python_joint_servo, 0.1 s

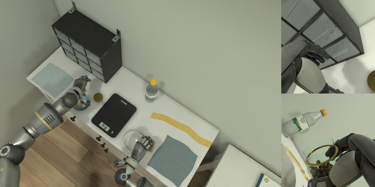R joints 5 42 -24 138 -56 -91 58, 476 -332 893, 39 -67 -63, 68 -26 69, 52, tips 20 5 104, 16 69 105, 3 69 106, -11 68 102, -25 61 91. L joints 96 9 -83 62 40 -46 46, 813 -63 915, 24 -8 -97, -90 34 -25, 68, tips 12 1 104, 17 -80 105, 3 -80 105, -10 -80 102, -23 -81 90. Torso joints 189. Camera 284 -221 1991, 39 -11 -92, -16 -99 5
right.servo_j([0.083, 0.729, -0.426, 2.414, -0.975, -1.585, 1.007])
right.gripper.move(0.052)
right.move_thumb(0.020, 0.005, 0.104)
right.move_index(0.016, 0.069, 0.105)
right.move_middle(0.003, 0.069, 0.106)
right.move_ring(-0.011, 0.068, 0.102)
right.move_little(-0.025, 0.061, 0.091)
left.servo_j([1.673, 0.164, -1.446, 1.085, 0.695, -0.808, 0.810])
left.gripper.move(0.068)
left.move_thumb(0.012, 0.001, 0.104)
left.move_index(0.017, -0.080, 0.105)
left.move_middle(0.003, -0.080, 0.105)
left.move_ring(-0.010, -0.080, 0.102)
left.move_little(-0.023, -0.081, 0.090)
torso.move(0.189)

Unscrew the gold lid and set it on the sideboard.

right.servo_j([0.133, 0.715, -0.479, 2.393, -1.013, -1.614, 0.861])
right.gripper.move(0.037)
right.move_thumb(0.019, 0.058, 0.084)
right.move_index(0.017, 0.036, 0.096)
right.move_middle(0.004, 0.048, 0.100)
right.move_ring(-0.010, 0.062, 0.101)
right.move_little(-0.023, 0.060, 0.091)
left.servo_j([1.650, 0.274, -1.399, 1.209, 0.478, -0.764, 0.967])
left.move_little(-0.023, -0.080, 0.089)
